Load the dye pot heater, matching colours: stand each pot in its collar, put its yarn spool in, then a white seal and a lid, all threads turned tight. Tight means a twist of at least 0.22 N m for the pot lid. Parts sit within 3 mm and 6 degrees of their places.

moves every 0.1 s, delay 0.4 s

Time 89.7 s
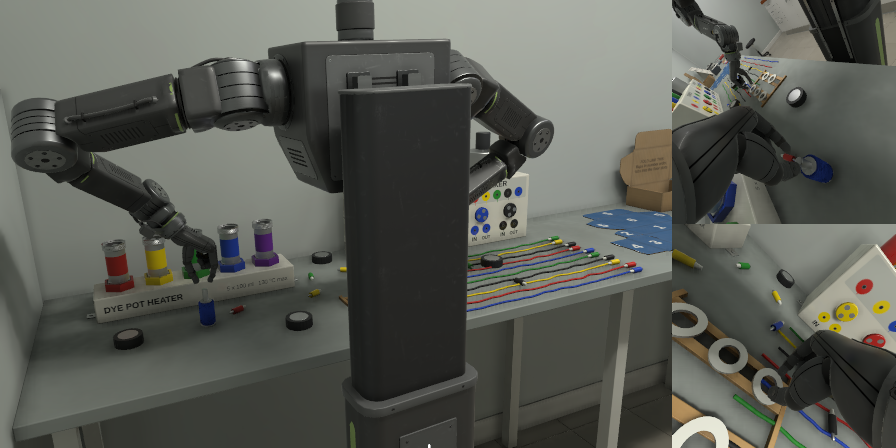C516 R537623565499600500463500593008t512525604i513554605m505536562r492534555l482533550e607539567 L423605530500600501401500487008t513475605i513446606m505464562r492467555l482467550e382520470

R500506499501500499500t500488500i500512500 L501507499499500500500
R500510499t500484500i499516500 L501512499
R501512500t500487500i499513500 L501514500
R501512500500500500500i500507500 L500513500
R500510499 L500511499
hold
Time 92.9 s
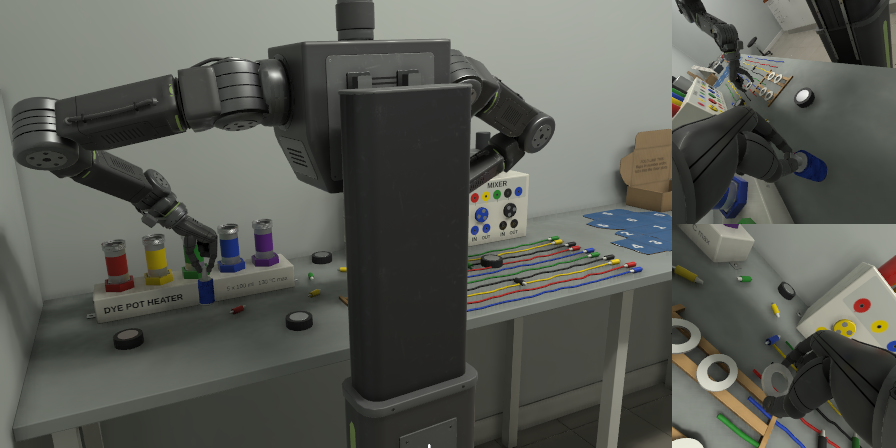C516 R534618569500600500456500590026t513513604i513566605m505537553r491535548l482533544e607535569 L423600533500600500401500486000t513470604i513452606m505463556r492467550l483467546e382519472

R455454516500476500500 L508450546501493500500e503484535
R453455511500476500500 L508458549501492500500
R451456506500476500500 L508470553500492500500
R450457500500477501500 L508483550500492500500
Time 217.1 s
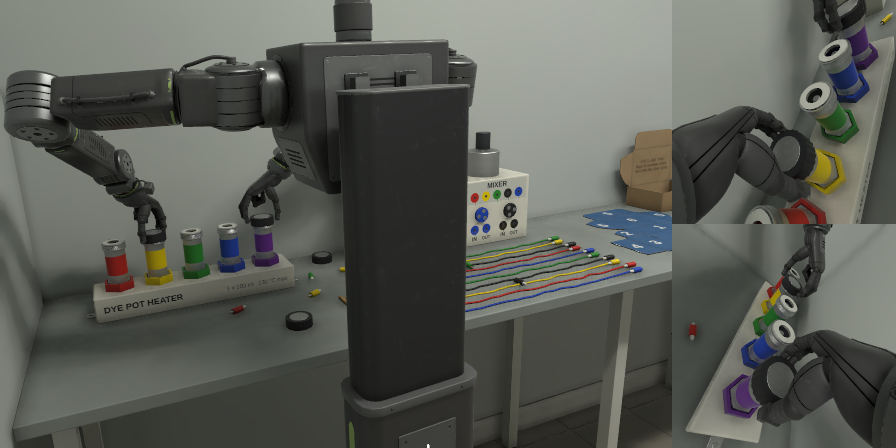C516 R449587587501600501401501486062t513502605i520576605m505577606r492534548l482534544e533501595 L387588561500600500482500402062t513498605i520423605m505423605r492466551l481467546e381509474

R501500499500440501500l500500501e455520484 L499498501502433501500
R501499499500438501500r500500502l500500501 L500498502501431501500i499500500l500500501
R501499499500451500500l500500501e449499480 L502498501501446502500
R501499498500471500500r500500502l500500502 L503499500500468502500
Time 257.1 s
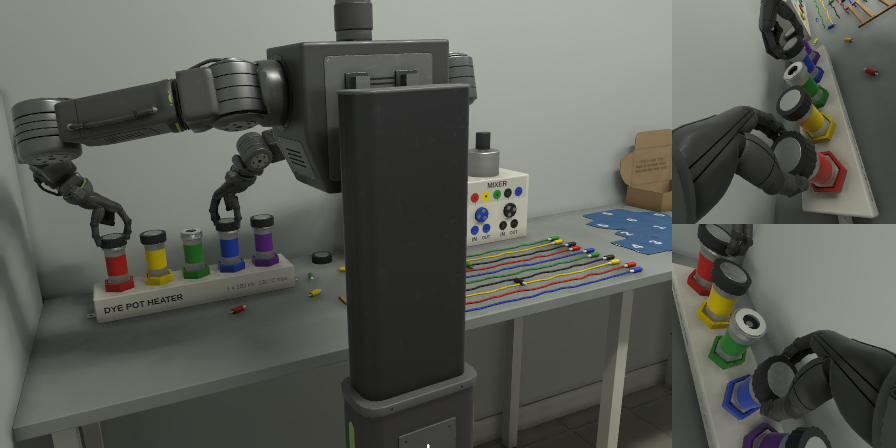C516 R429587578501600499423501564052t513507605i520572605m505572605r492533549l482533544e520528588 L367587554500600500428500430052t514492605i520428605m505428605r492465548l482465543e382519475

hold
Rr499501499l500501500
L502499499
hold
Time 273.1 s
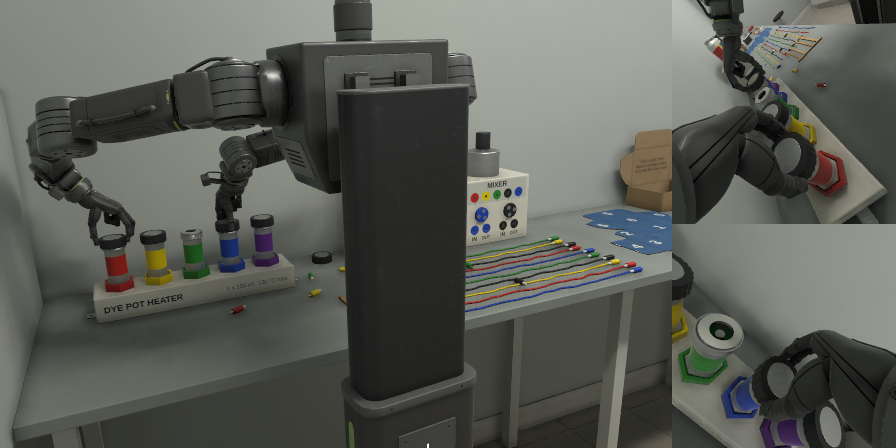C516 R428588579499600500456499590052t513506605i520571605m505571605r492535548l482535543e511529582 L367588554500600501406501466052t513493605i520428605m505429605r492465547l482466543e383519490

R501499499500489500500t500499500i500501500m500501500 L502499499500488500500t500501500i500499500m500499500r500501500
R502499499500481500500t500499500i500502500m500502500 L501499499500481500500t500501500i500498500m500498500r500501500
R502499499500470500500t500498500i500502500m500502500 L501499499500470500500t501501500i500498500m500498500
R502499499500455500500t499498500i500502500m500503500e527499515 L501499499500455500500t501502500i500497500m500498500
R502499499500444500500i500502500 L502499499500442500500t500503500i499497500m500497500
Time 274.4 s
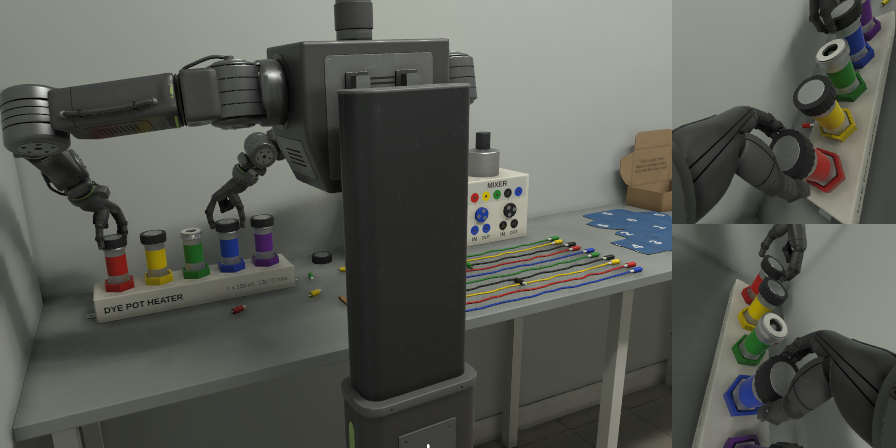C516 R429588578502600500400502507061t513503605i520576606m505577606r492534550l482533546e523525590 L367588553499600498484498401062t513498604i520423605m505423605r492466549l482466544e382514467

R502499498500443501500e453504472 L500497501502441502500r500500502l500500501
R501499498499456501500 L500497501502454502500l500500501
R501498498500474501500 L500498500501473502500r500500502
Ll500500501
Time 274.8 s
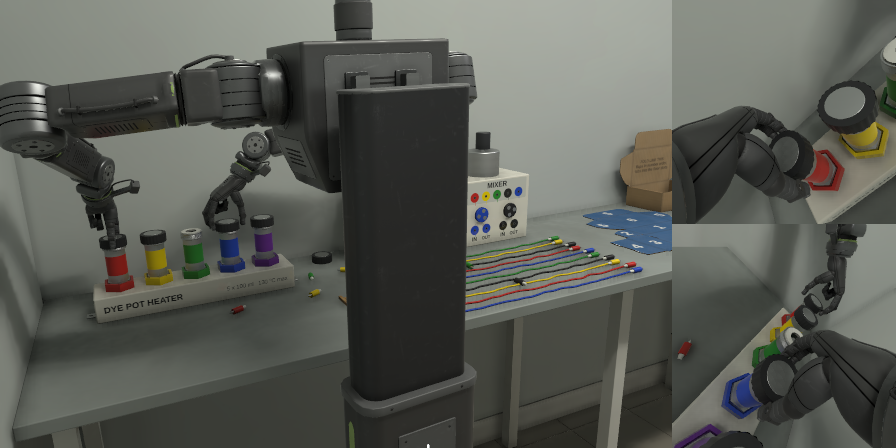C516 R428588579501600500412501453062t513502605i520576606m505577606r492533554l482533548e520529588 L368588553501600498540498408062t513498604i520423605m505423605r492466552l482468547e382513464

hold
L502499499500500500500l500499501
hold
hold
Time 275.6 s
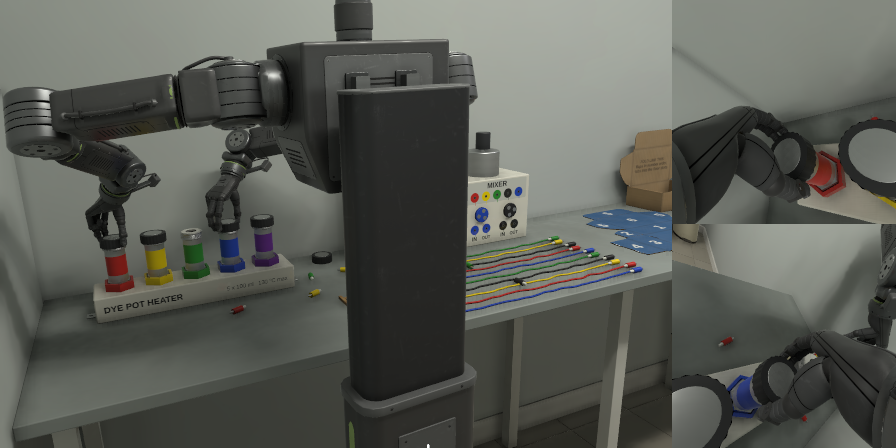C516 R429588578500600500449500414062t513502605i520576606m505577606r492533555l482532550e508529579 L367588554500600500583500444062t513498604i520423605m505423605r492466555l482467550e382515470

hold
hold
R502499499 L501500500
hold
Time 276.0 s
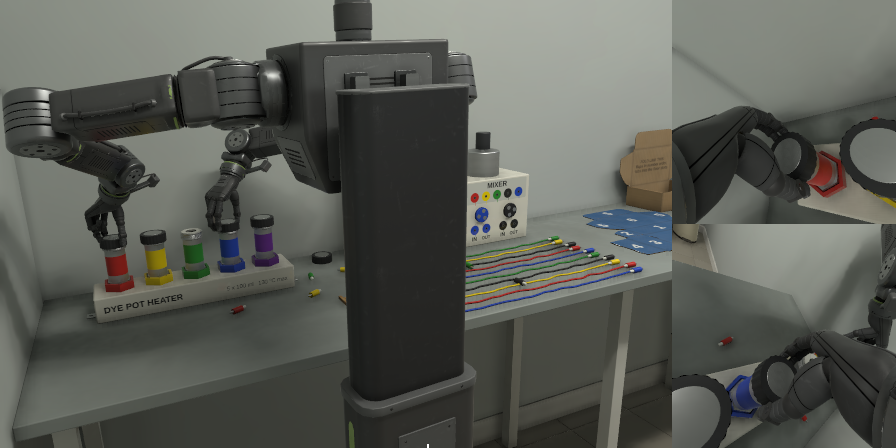C516 R428588578500600500449500414062t513502605i520576606m505577606r492533555l482532550e508529579 L367588554500600500583500444062t513498604i520423605m505423605r492466555l482467550e382515470

hold
hold
R502499499500504500500t499503500i500496500m501495500 L502498499500503500500t500495500i500506500m500505500
R502498499500507500500t499509500i500490500m501490500 L502497498500507500500t500489500i500511500m500511500
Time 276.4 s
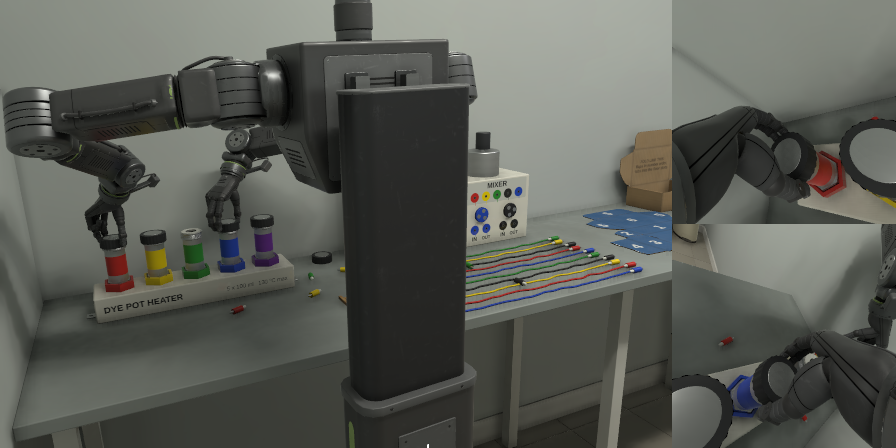C516 R429588578500600500449500414062t513502605i520576606m505577606r492533555l482532550e508529579 L367588554500600500583500444062t513498604i520423605m505423605r492466555l482467550e382515470

R502498499500510500500t500510500i500489500m500488500 L502497498500509500500t500497500i500502500m500501500
R503499499500511501500t500502500i500501500m500500499 L502498499500511500500t500492500i499502500m500502499r500500499l500500499
R503499499500515500500t501506500i499500500m500498499l500501499 L502498499500515500500t500484499i499505500m500504499r500500497l500500498
R503499500500521500500t502514500i499496500m500495499r500500498l500500498 L502498499500521500500t500481499i499508500m500508499l501500498
R502499500500533500500t502517499i499491500m500490499e524492516 L502499499500534500500l501500498
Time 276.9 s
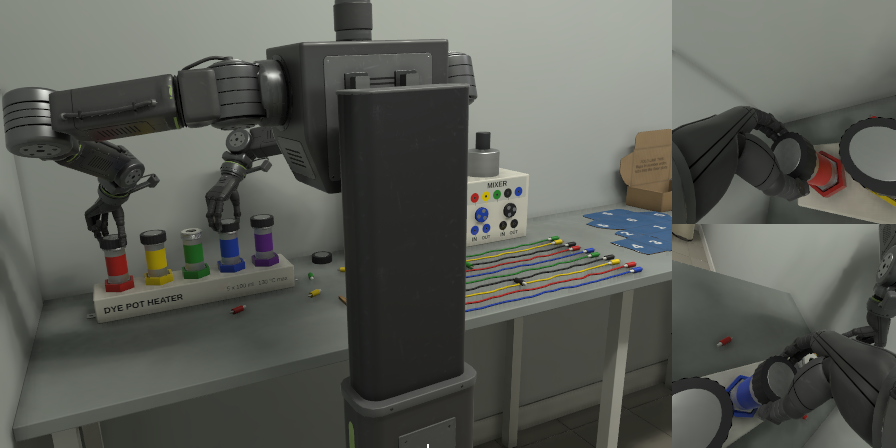C516 R428588578500600500446500416056t513505605i520573606m506573606r492533555l482532550e509530580 L367588554500600500581500441055t513495605i520428605m505427605r492466555l482467550e382515469

R502499500501545500500r500500497l501500498 L502499499500547500500t499482498i500511500m500510499r500500498l501499498
R502499499500551501500t501516498i499490499m500489498l501500498 L502499499500553500500r500500498l500500498
R502499498500551501500r500500498e516475513 L501499499501552500500m500511498r500500498l500500498e500495503
R502499498499549501500r500500498l500500498e510492506 L500499499501551500500
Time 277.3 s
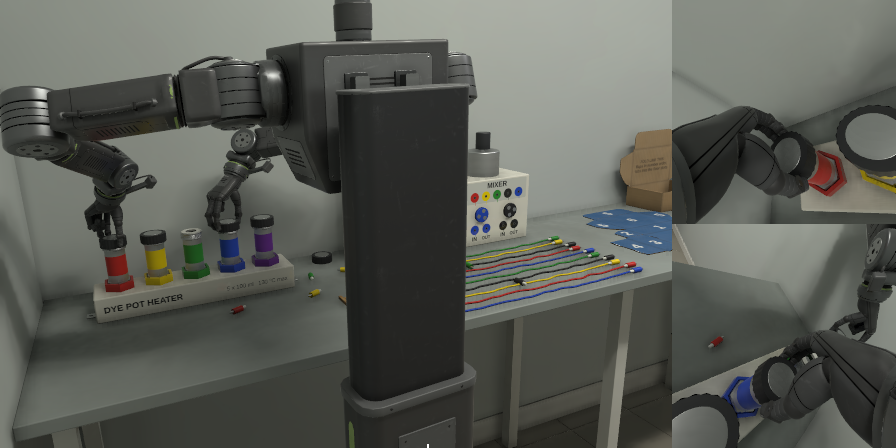C516 R429588578500600500436500423055t512506605i520573606m505573605r492533555l482533550e514530584 L367588554500600500573500431053t514493605i520427605m505427605r492466554l482467549e382514466

R502499498499551501500r500500498l500500498e506507501 L500499499501552500500r500500498l500500498
R502499499500554501500 L501499500501555500500
R501499499501559501500t502517499r499500498l500500498 L502499500501560499500
R500499499501562501500e478515486 L503499500500564499500r500499498l500499499
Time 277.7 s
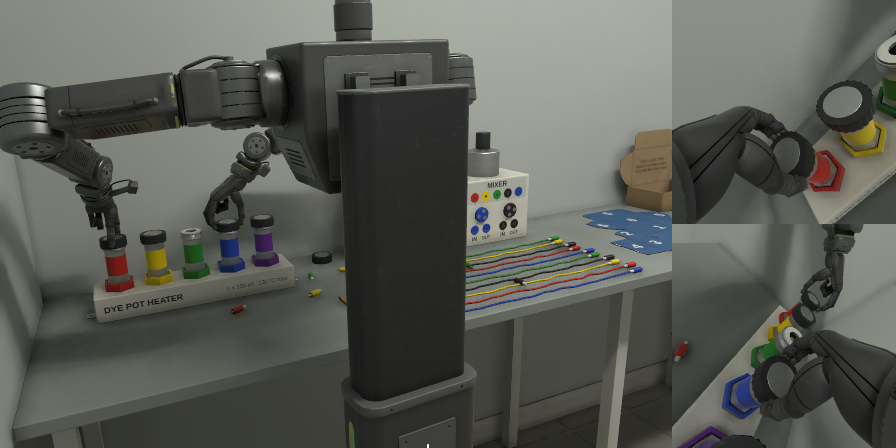C516 R429588579501600501404501471052t513507605i521572605m505572605r492533552l483533547e522523590 L368588553500600499522499402052t513492605i520427605m505427605r492466551l482467546e382513463

R500499499500564501500e468512481 L503499500500566499500
R501499500500564500500e463505478 L503499500500565499500
R502498500501548500500t502517498m500491499r500501499l500501499 L503498499500549499500
R502498499501528500500 L503498499499529499500r499499499l500499499
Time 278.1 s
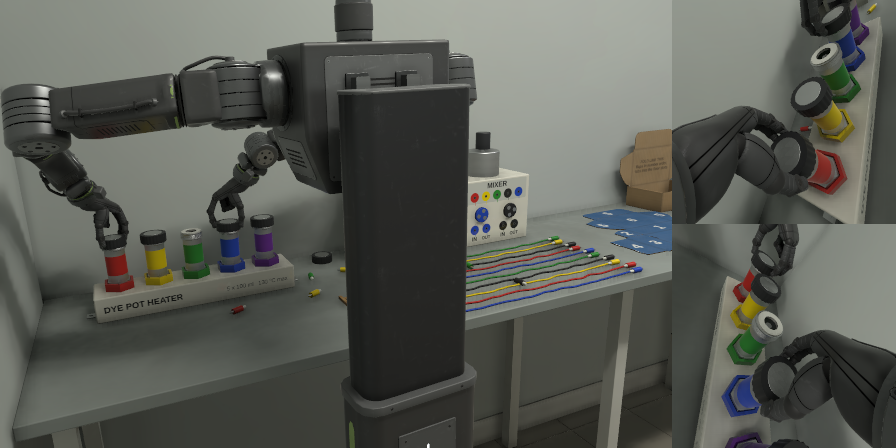C516 R429588578501600500405501530052t512507605i521572605m505572605r492533550l483533545e523526590 L367588554499600499461499408052t514492605i520427606m505427605r492466549l482467544e381514470

hold
hold
hold
Rr500501499l500501500
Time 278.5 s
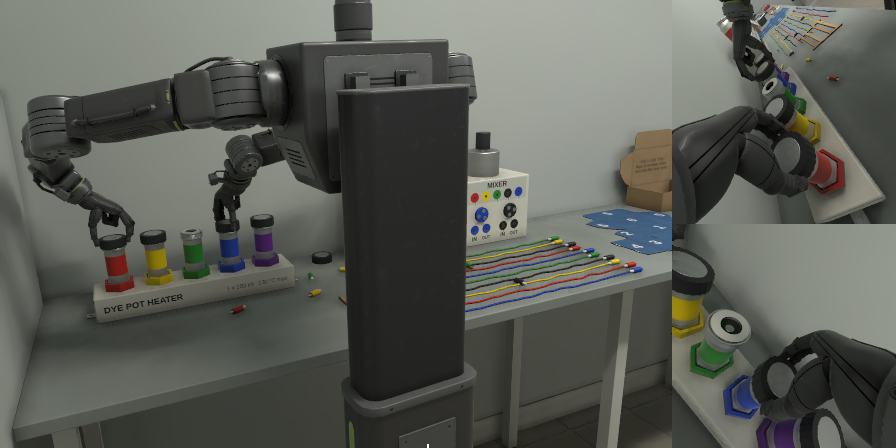C516 R428588579500600499447501585053t513507605i521572605m505572605r492533549l482533544e513529583 L367588554500600501410500457052t513492605i520428606m505427605r492466548l482466543e382519487

hold
hold
L503498499
Rr500501500
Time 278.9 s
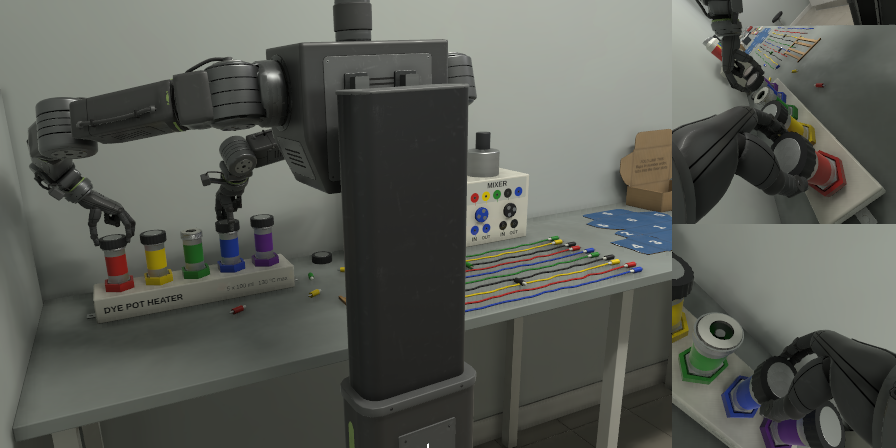C516 R429588578500600500455500589052t513507605i521572605m505572605r492534548l482534543e511529582 L367588554500600500406500466052t513493605i520428606m505428605r491465547l482465543e383519490

hold
Lt499481498m501509499r500499500
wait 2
R502498499500496500500t501510499i499495500m500494499 L502498498500496500500t500489499i499506499m500506499
R502498499500491500500t500502500i500499500m500499500 L502498498500491500500t500498500i500501500m500501500
R502498499500484500500t500499500i500501500m500501500 L502498498500483500500t501501500i500499500m499499500
R502499499501475500500t499499500i500502500m500502500 L502498499501475500500t501501500i500498500m499499500
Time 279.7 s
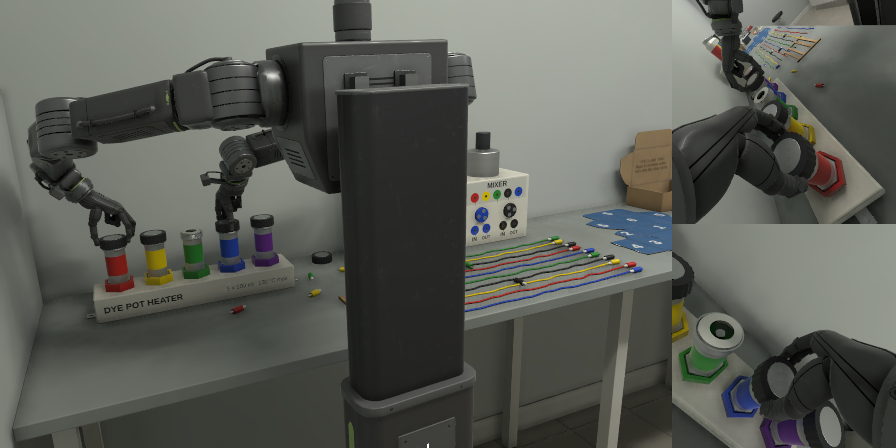C516 R428588578500600500455500589052t513507605i521572605m505572605r492535547l482535543e511529582 L367588554500600500406500466052t512493605i520428606m505428605r491464547l482465543e383519490

R502499499500461500500t499499500i500502500m500502500 L502498499501461501500t501502500i500498500m500498500
R502499499500448500500t499498500i500503500m500503500 L502498499500447501500t501502500i500497500m500497500e496489455
R503499500500439500500t500497500i500503500m500503500e528491516 L502499499500437500500t501502500
R503499500500437501500t500498500r500500501l500500501 L502499499500434500500r500500501l500501502
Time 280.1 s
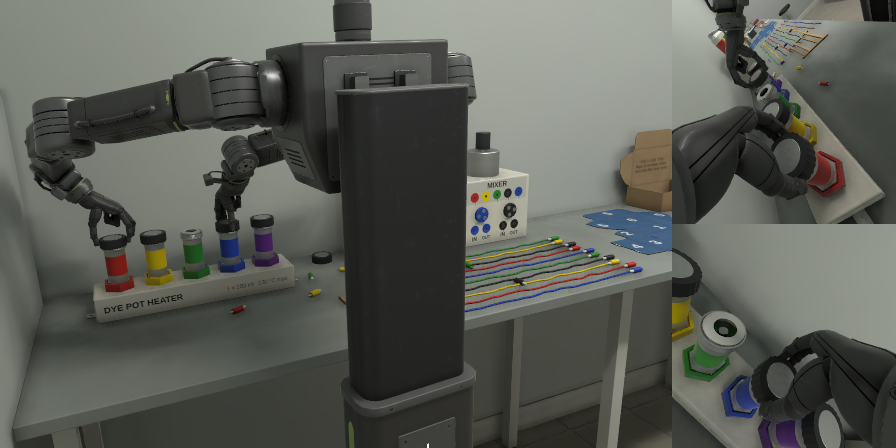C516 R429588578500600500448500585055t513505605i521572605m505573605r492535547l482535543e512529583 L367588554500600500409500458055t511494605i521427605m505427605r491464547l482465543e382519488

R502499500499441501500r500500503 L502499499501439500500i499499500r500503503l500501503
R501498501499447502500r500499503l501498505 L503498499502445500500t500501500r500501504l500502505
R500498502499451501500 L503498500502450500500r500501503l501501504
R500499501500452501500r500500502l500499503 L503498500502451500500r500500502l500500502
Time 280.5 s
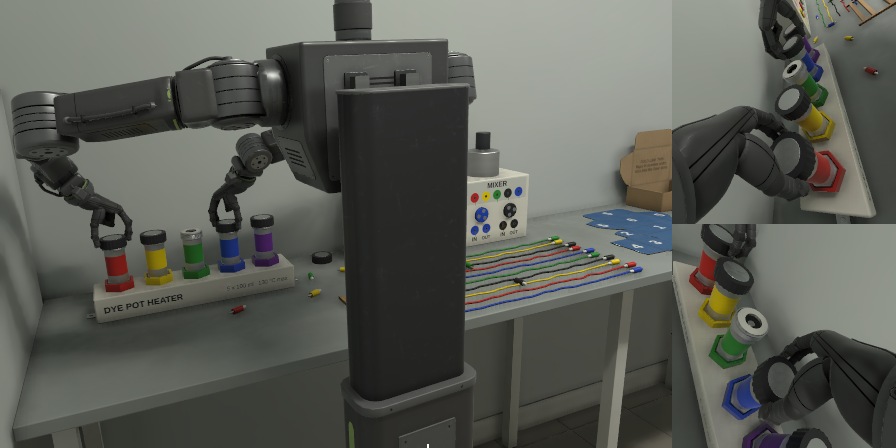C516 R429588578501600500412501547060t513503605i521576605m505576605r492535547l482535543e520526588 L367588554499600499444498417060t513497605i521424606m505424605r491464547l482465543e381516474

R500499499499451501500r500500502l500500501 L503498501501450500500r500500502l501500501
R501499499499447501500i499500500l500500502 L501497501501445501500l500500501e498500511
R501499498499442501500r500500502e455509472 L500498501501440501500r500500502
R501499498499450501500 L499497501502449502500l500500501
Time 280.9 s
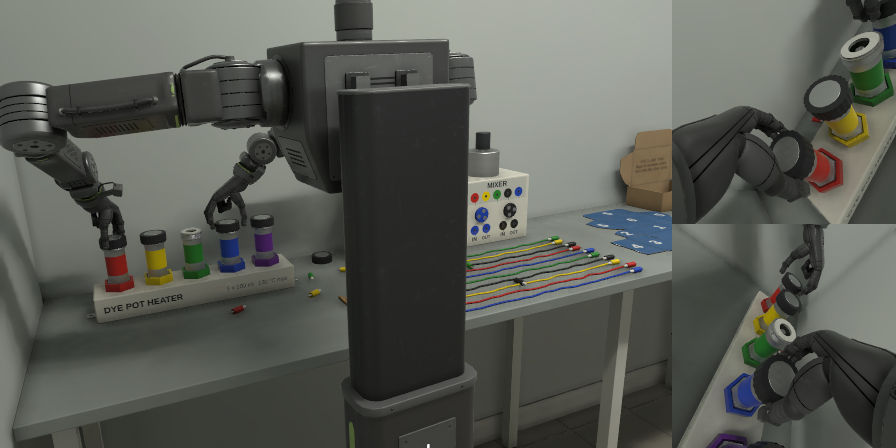C516 R429588579501600501401501484062t513502605i521577605m505577605r492535550l482533547e523524590 L367588553500600498508498400062t513498605i520423606m505423605r492466551l482467547e382513464

R501498497500469501500r500500502 L500498500502467502500r500500502
R502498498500487501500 L500498499l501500501
hold
Rr500499501 Lr500500501
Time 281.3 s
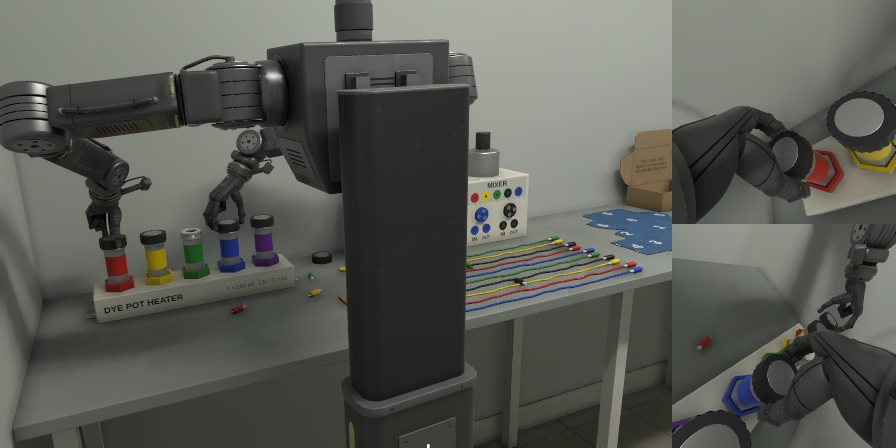C516 R429588579501600500428501431062t513502605i520577605m505577605r492535553l482533549e515530584 L368588553501600498564498423062t513498605i520423605m505423605r492466553l482467548e382513466

hold
hold
hold
R501500499 L501500500
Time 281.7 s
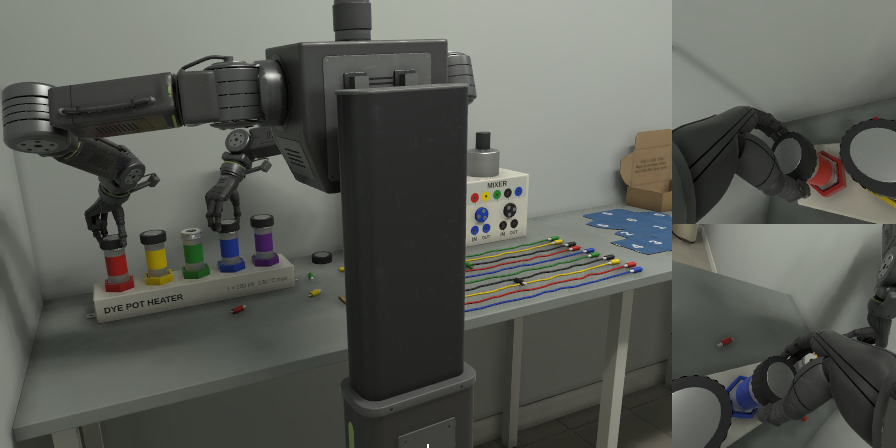C516 R428588578500600499449499414062t513502605i520577605m505577605r492535554l482533550e508530580 L367587553500600500583500444062t513498605i520423606m505423605r492466554l482467549e381513470

R501499499 L501501500
hold
hold
L501499499
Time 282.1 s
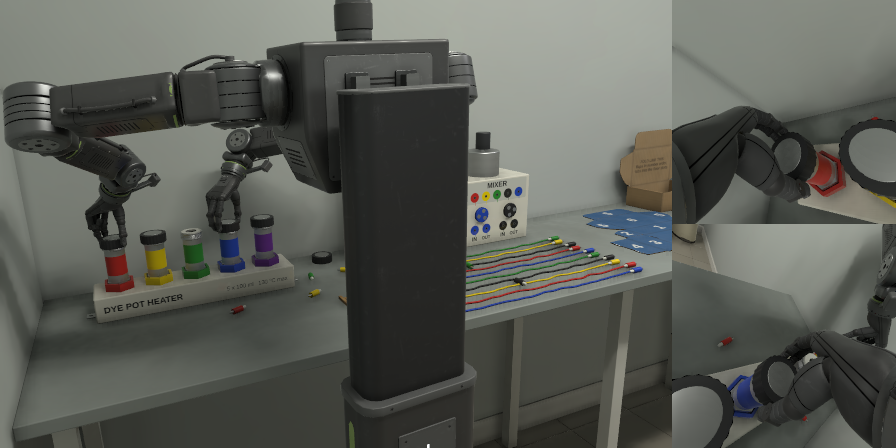C516 R429588579500600500449500414062t513502605i520577605m505577605r492534555l482533550e508530580 L367587554500600500583500444062t513498605i520423606m505423605r492466555l482467550e381513470

hold
hold
R502500498501503500500t500503500i500496500m500497500 L501498499500504500500t500497500i500502500m500503500
R502500498501506500500t500509500i500491500m500491500 L502498499500507500500t500491500i500508500m500509500
R503500498500509500500t500512500i500489500m500488500 L502498499500509500500t500488500i500511500m500512500
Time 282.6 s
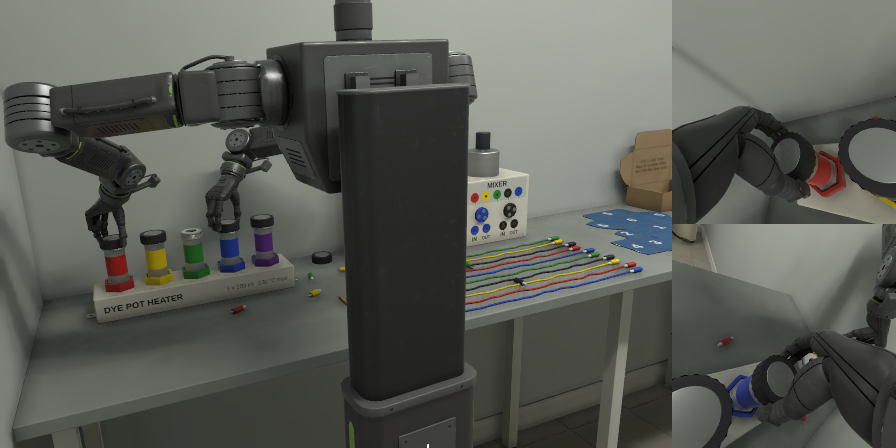C516 R428588579500600500449500414062t513502605i520577605m505577605r492534555l482533550e508530579 L367588554500600500583500444062t513498605i520423606m505423605r492466555l482467550e381513471

R503499499500511500500t500504500i500498500m500499500 L502498500500511500500t500499500i500499500m501500500
R503499500500515500500t501511500i500497500m500498499r500500498l500500498 L502499500500515500500t500492500i500501500m500501499r500500499
R502499500500521500500t502519499i499494500m500495499e517498511 L502499499500521500500t500485499i499505500m500504499r500500498l500500498
R502499499500533500500i499492500m500493499r500500497l501500498 L502499499499533499500t500481499i499508500m500508499
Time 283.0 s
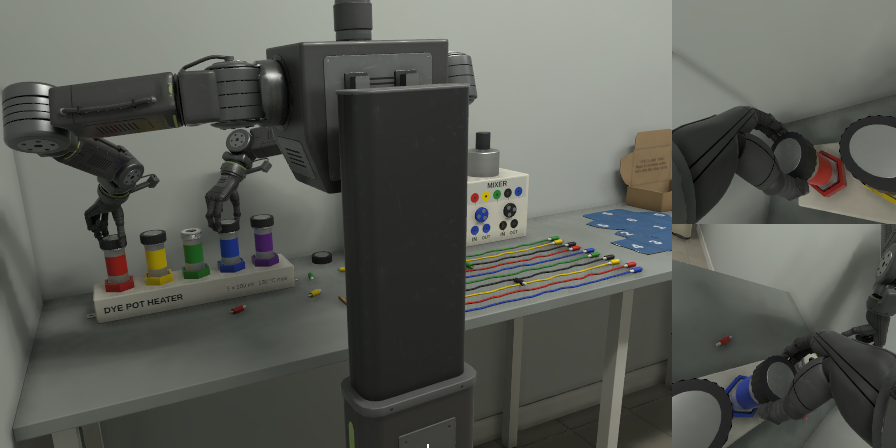C516 R428588578500600500445500416055t513505605i520572605m505572606r492534555l482533550e509530580 L367588554500600500580500440054t513494605i520427606m505428605r492466555l482467550e381513470

R502499499500544500500t503519498i499490500m500490499l501501498e526484519 L502499499499545499500t501481498i499510500m500510499r500500498
R502499499500549500500r500500498 L501499499500551499500r500500498l501500498
R502499498500549501500i499489499r500500498l500500498 L500499499501551500500t501483498r500500498
R502500497499547501500t501518498r500500498l500500498e511487507 L500499499501549500500i500511499m500511498r500500498l501500498
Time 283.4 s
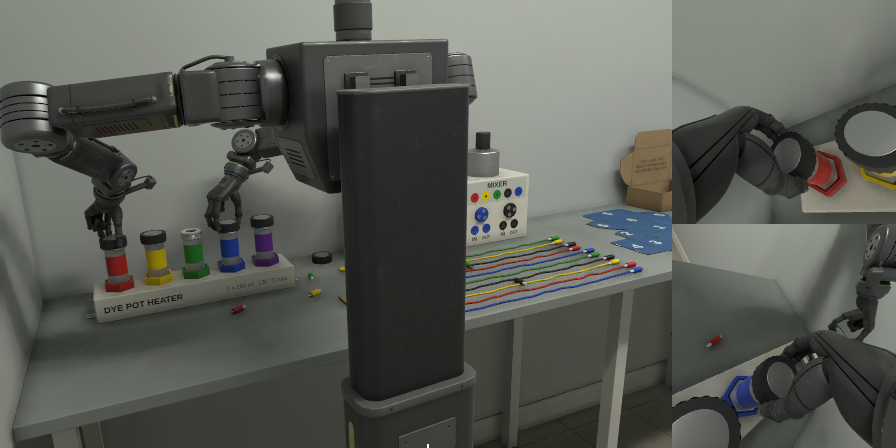C516 R429588579500600501430501428053t512507605i520573605m505573605r492534553l482533548e514530583 L367588554500600500567500426053t513493605i520427606m505427605r492466554l482467549e382513467

R502500498499549501500e506506501 L500499499501551501500
R502499498499552501500r500500498l500500498 L501499500501554500500r500500498l500500498
R501499499500558501500 L502499500501559500500
R501500500500562501500e481516488 L503499500501563499500
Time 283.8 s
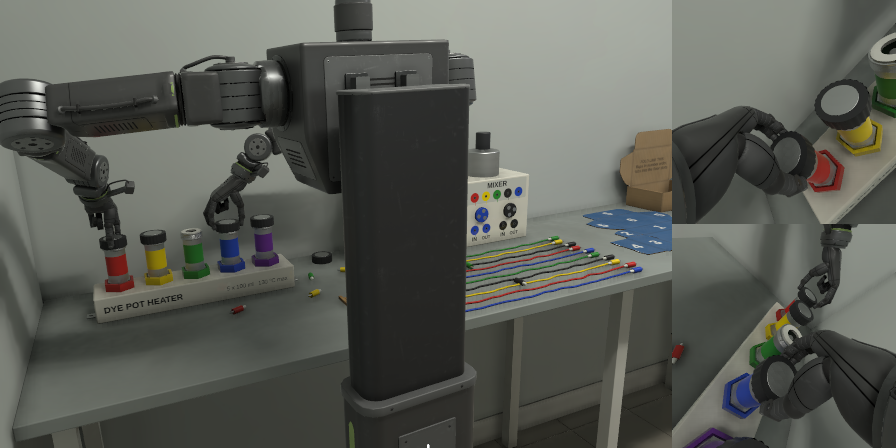C516 R429588579501600501403501475052t513507605i520572605m506572605r492534551l482533546e521523590 L367588553501600498517498401052t513492605i520426606m505427605r492466551l483467546e382512464

R500499500500564500500t504518498r499501499l500501499e470511483 L503499500501566499500t499482498r500499498l500499499
R501499500501565500500 L503499499500567499500
R501499499501553500500e466508478 L503498499500554499500
R502499499501533500500 L504498499499533499500
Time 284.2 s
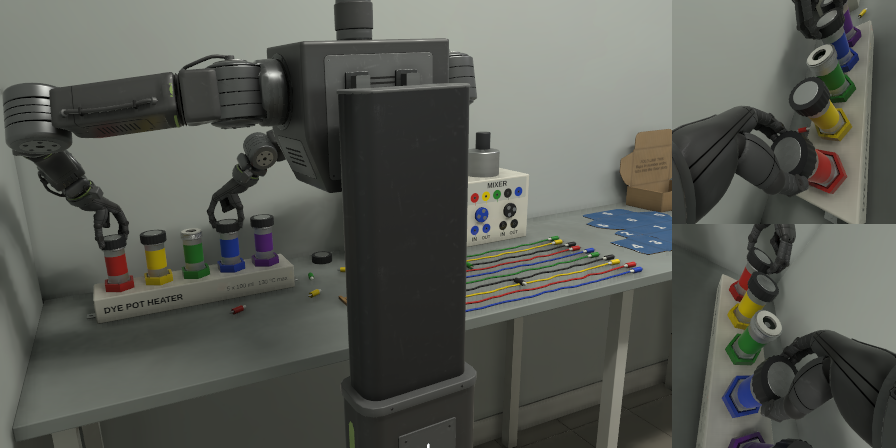C516 R429588578501600500406501535052t512507605i520572605m506573605r492534549l482533544e523525590 L367588554499600499456499410052t514492605i520427605m505428605r492466549l482467545e381514470

Rr500501499l500501499 Lt499482498i499510500m501510499r499499499l500499499
hold
hold
hold
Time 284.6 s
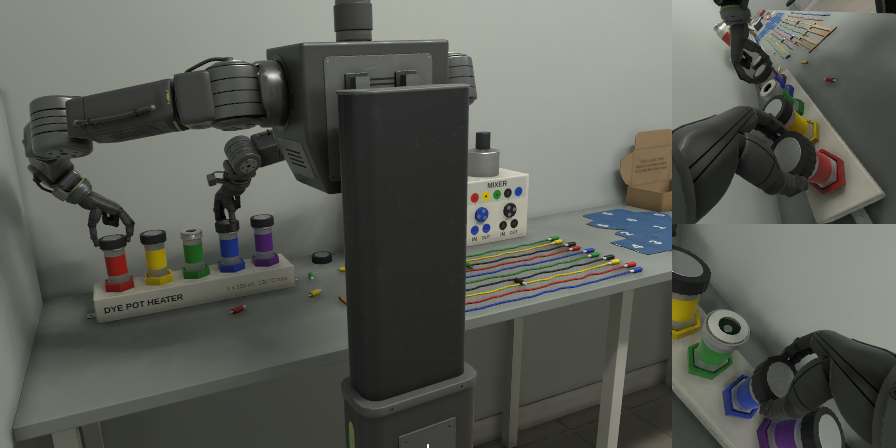C516 R428588578500600500449500586052t513507605i520572605m506572606r491534548l482534543e513529584 L367588554500600501409500460052t514492605i520427605m505428605r492465548l482466544e382518487

L502499499500501500500
Rt502518498i499491500m500492498r500501500 Lt500483498i499509500m500509499
R502499499500498500500t501509499i499496500m500496499 L502499499500498500500t500492500i500504500m500504500
R501499499500493500500t500499500i500500499m500500501r500499500 L502498499500493500500t500501500i500499500m500500501
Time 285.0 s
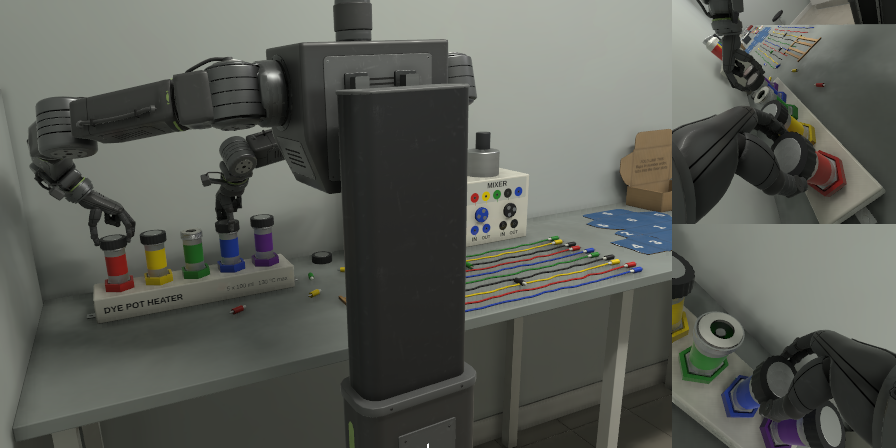C516 R429588578500600500455500589052t513507605i520572605m506572606r491535547l482535542e511529582 L367588554500600500406500466052t512492605i520427605m505428605r491464547l482465543e383519490

R501499499500486500500i500501500m500501500r500499500 L502498498500486500500m500499500
R501499499500479500500t500498500i500501500m500501500 L502499499500479500500t500501500i500498500m500498500e497495482
R502499499500467500500t500498500i500502500m500502499e521500512 L501499498500466500500t501501500i500498500m500498499
R503499499500453500500t500497500i500503500m500503500 L501499499500452501500t501502500i500497500m500497500
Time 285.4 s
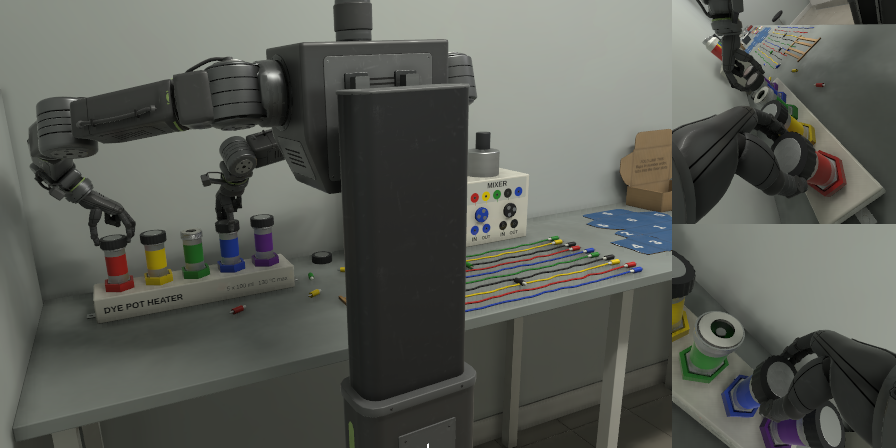C516 R429588578500600500454500589053t514506605i520572605m505572605r492536547l482535542e511529582 L367588554500600500406500465053t512493605i520427605m505427606r491464547l482465543e383519491

R503499499500442500500 L502499498500441501500t501502500i500498500
R503499499499437500500t500499500 L502498499500435501500m500499500
R502499500499439501500t499500500m500501500r500500502l501498502 L502498499501437500500t500502500r500502502l500500502
R501498501499445502500t499500500 L502498500502443500500r500501505l501502504
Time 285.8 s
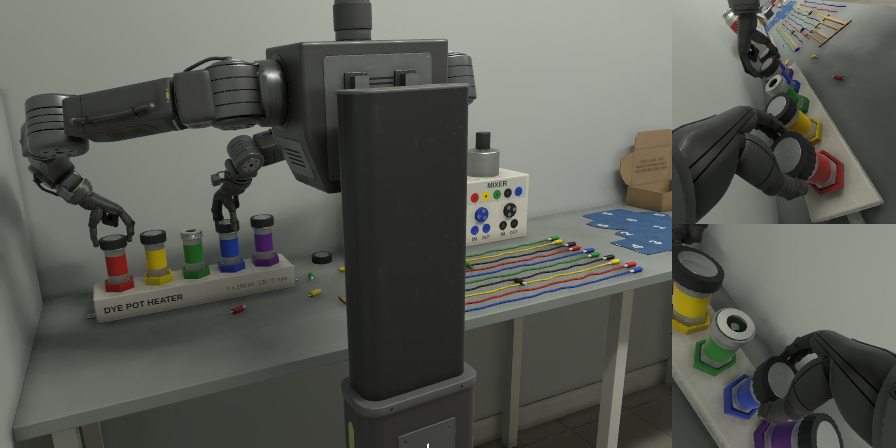C516 R428588578501600500431501573058t514504605i520575605m505575605r492535547l482535542e515528585 L367588554500600499420499440058t512495605i520425605m506425605r491464547l482465543e382518484

R500498502500450502500 L503498500502449500500
R500498502500453501500r500500502l500500501 L503498500502451500500
R500499500500453501500r500500503l500499502 L503498500502451500500r500500502l500500501
R501499499499450501500r500500503l500500503 L502498501502449500500l500500501
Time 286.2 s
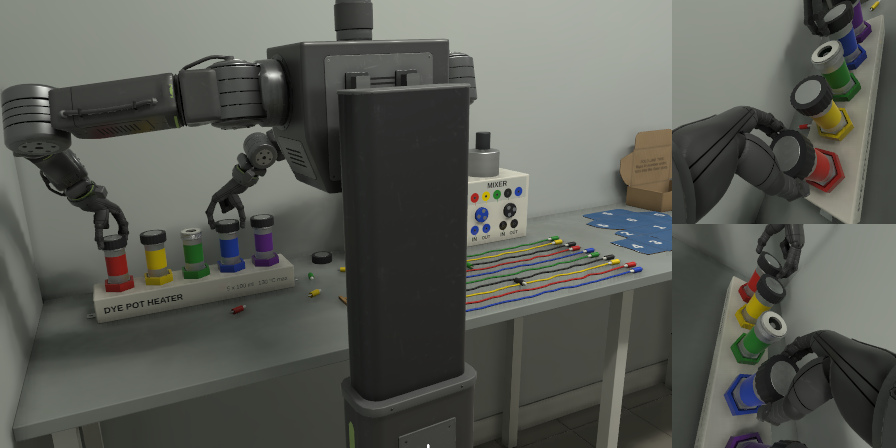C516 R429588578502600500401502510062t513502605i520577605m505577606r492535548l482534543e523525590 L367588553499600497479497402061t512497605i520423605m506423605r491466548l482465544e382514469

R501499498499445501500r500500503l500500503 L501497501501444501500r500500502l500500501
R502499498499444501500l500500502e452502471 L500497501501443501500l500500501
R501499497499459501500r500500502l500499502 L500498501501458502500l500500501
R501498498l500500501 L500498500501477502500r500500501l500500501
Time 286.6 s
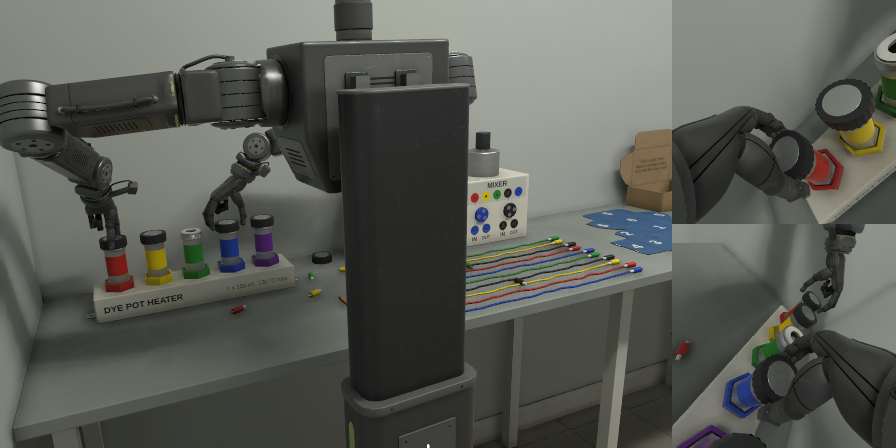C516 R429588579501600501410502457062t513502605i520577605m505577606r492535551l482533545e522527589 L368588553501600498536498407062t512498605i520423605m506423605r491466552l482467547e382512464

Rl500500501
Rr500500501l501500501 Lr500500501l500500501
hold
R502499499501500500500r500499501 L501499500500500500500
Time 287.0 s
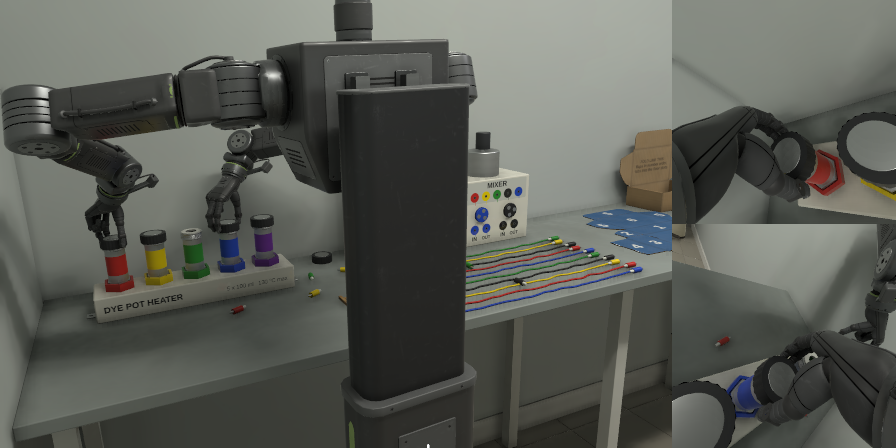C516 R428588578500600499447500415062t513502605i520577605m505577606r492535554l482532548e509530581 L367588554501600500581499441062t512498605i520423605m506423605r491466554l482467548e382514469

Rl500500501
Rt500503500i500495501m500497500 Lt500498500i499503500m500503500l501501501
R502499500500504500500t500508500i500490501m500491500 L501500499500504500500t500492500i499509500m500509500
R502499500500507500500t500511500i500489500m500488500 L501500499500507500500t500489500i500512500m500512500
